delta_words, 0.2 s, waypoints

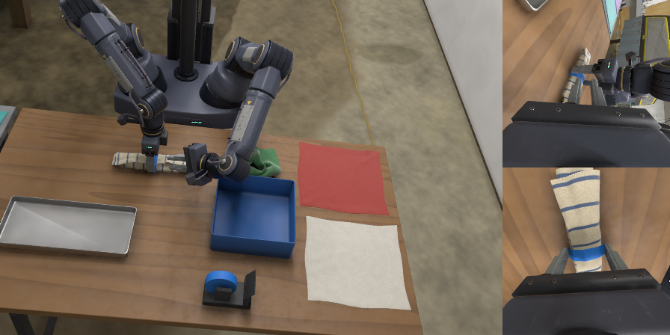R -156 1218 1145, 0 100 0, 3 0 100, 69. L -87 1133 1058, -75 48 45, -25 -84 49, 17. Base. Camera 1248, 9 73 68, 99 -12 0

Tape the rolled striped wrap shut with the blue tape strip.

R down 11 L up 1 tipaway 0 B499499500
